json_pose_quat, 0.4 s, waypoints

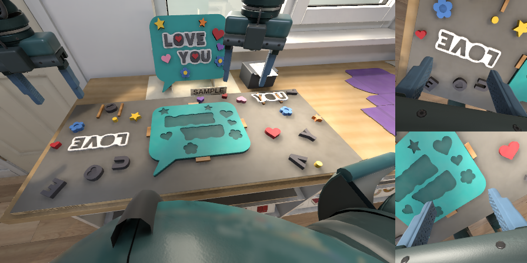R 401 -223 201, 0 0 -100, -52 -85 0, 72. L 489 200 176, 0 0 -100, -3 -100 0, 75. Base. Head -16 48. Camera 105 -22 389, 64 -19 -74, -28 -96 0
{"right": {"position": [0.401, -0.223, 0.201], "rotation": [0.000, -0.962, 0.273, 0.002], "gripper": 0.072}, "left": {"position": [0.489, 0.200, 0.176], "rotation": [0.000, -1.000, 0.013, 0.000], "gripper": 0.075}, "base": [0.000, 0.000, 0.000], "head": [-0.286, 0.836]}

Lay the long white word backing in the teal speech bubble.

{"right": {"position": [0.431, -0.291, 0.147], "rotation": [0.001, -0.791, 0.612, -0.001], "gripper": 0.032}, "left": {"position": [0.485, 0.199, 0.132], "rotation": [0.000, -1.000, 0.031, 0.000], "gripper": 0.054}}
